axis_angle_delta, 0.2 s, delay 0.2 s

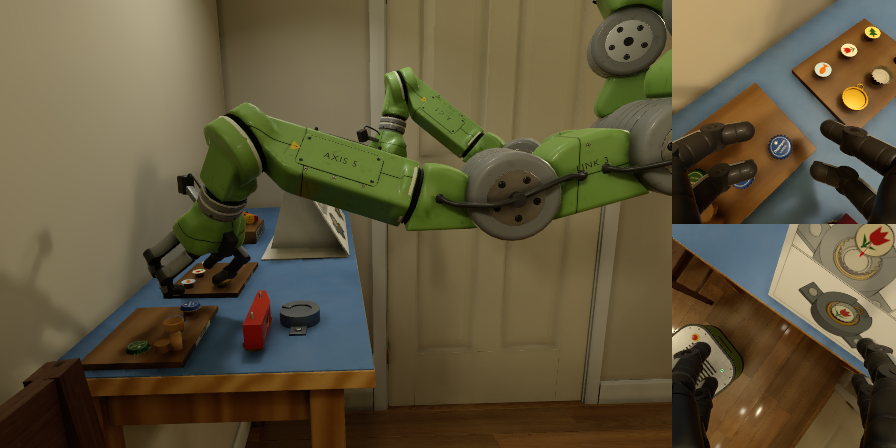R 548 -202 119, 19 23 -95, 80 -60 2, 126, tips 18 -74 147, 18 74 147, -18 74 147, -18 -74 147. L 741 240 65, 55 -24 -80, -44 -90 -3, 54, tips 18 38 140, 18 -32 132, -18 -31 131, -18 31 131. Base. Camera 350 776 288, 28 -93 -23, -96 -28 -3

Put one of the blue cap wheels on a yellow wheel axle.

right position: 0.0 0.0 0.0; index: 0.0 0.0 0.0; ring: 0.0 0.0 0.0
left position: 1.6 -0.3 -1.0; rotation: 0.06 0.49 -0.87 8.7; gripper: 4.0; thumb: 0.0 -0.4 -0.6; index: 0.0 0.2 -0.1; middle: 0.0 0.2 0.0; ring: 0.0 -0.2 0.0
base: 0.0 0.0 0.0
